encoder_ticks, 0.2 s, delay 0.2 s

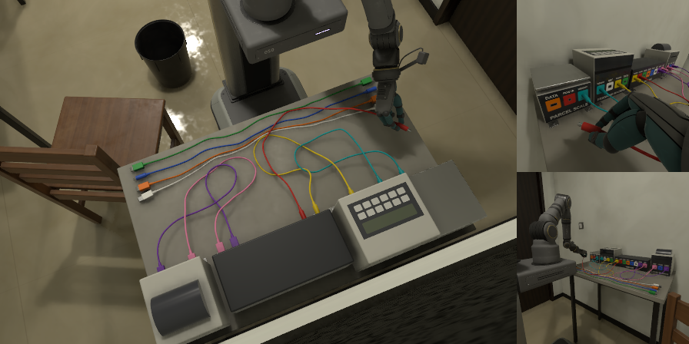R joints -19 38 17 122 66 -51 25, 497 173 79, 56 35 -75, 54 -84 1, 1, tips 14 29 104, 13 48 105, 5 37 53. Torso joints 576. Base. Camera 805 -277 974, -34 8 -94, 37 93 -5
1832,2479,2244,3436,2799,1472,2333,1,14,29,104,13,48,105,5,37,53,576,0,0,2048

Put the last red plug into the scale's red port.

1804,2588,2255,3214,3053,1366,2218,0,14,37,101,14,39,102,5,37,53,576,0,0,2048
